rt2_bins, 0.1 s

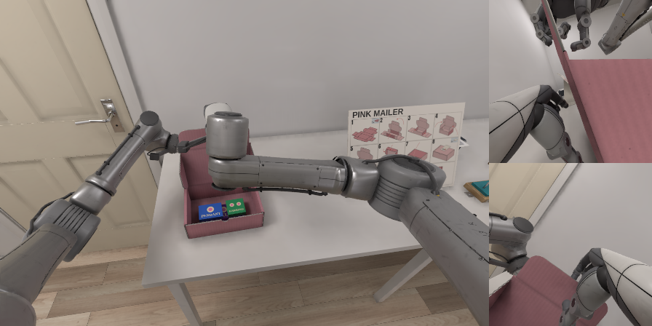R 658 165 266, 44 14 -89, 84 28 46, 23, tips 15 21 122, 17 73 124, 7 47 81, -11 43 72. L 682 178 107, -16 -58 -80, -34 79 -50, 74, tips 9 10 133, 16 -112 134, 7 -47 80, -11 -44 71. Base. Camera 141 13 644, 73 10 -67, 13 -99 0

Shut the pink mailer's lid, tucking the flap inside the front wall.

0 128 128 128 128 128 128 215 128 129 128 128 126 128 128 128 128 128 128 128 124 122 126 128 128 128 75 128 128 128 128 128 128 128 128 128 128 128 128 128 128 128
